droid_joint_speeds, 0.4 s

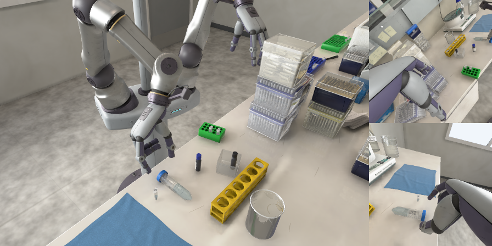R joints -23 31 109 -69 62 154, 581 -195 74, 36 12 -92, 17 -98 -7, 36, tips 16 11 137, 26 91 138, 5 36 99, -11 30 88. L joints -33 -5 115 -43 54 49, 408 201 235, -1 -3 -100, -100 -3 1, 106, tips 17 12 136, 28 -115 137, 5 -116 138, -18 -116 134. Camera 1067 -378 596, -70 38 -61, 47 88 1

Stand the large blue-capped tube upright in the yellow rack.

[0.01, 0.03, -0.01, -0.02, -0.01, 0.02, 0.66, 0.000, 0.000, 0.000, 0.000, 0.000, 0.000, 0.000, 0.000, 0.000, 0.000, 0.000, 0.000, 0.00, 0.00, 0.00, 0.00, 0.00, 0.00, 0.00, 0.000, 0.000, 0.000, 0.000, 0.000, 0.000, 0.000, 0.000, 0.000, 0.000, 0.000, 0.000]
